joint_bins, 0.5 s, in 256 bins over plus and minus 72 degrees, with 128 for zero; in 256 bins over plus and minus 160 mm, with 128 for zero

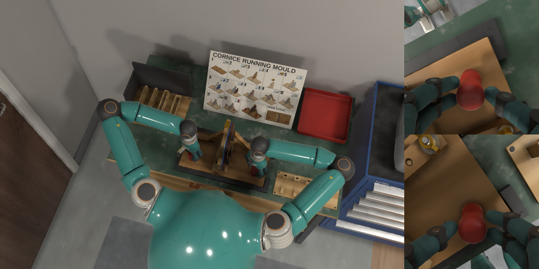R joints 100 60 -70 131 90 -89 -144, 365 -112 77, 0 0 -100, -55 -84 0, 32, tips 0 -25 145, 12 25 147, -12 24 146. L joints 123 73 -102 135 -85 68 146, 362 169 76, 0 0 -100, 47 88 0, 29, tips 0 23 144, 12 -22 146, -12 -23 146. Torso joints 413. Base. Camera -292 -128 1718, 41 15 -90, 28 -96 -3

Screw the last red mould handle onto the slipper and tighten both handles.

128 128 128 128 128 128 143 22 128 133 127 128 122 127 128 121 127 127 128 129 128 128 129 113 22 128 121 127 128 133 127 128 134 127 128 128 128 128
